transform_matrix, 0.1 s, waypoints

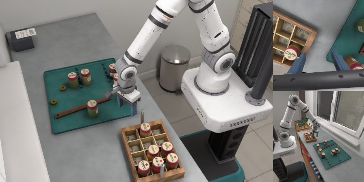R 489 37 143, 0 0 -100, 47 -88 0, 64. Base. Camera 714 812 1071, -23 -66 -71, -95 32 0
matrix: 0.881 0.474 0.003 0.489 0.474 -0.881 0.002 0.037 0.004 0.000 -1.000 0.143; gripper: 0.064
base: 0.000 0.000 0.000

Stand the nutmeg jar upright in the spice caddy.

matrix: 0.693 0.721 -0.001 0.482 0.721 -0.693 0.004 -0.009 0.003 -0.003 -1.000 0.140
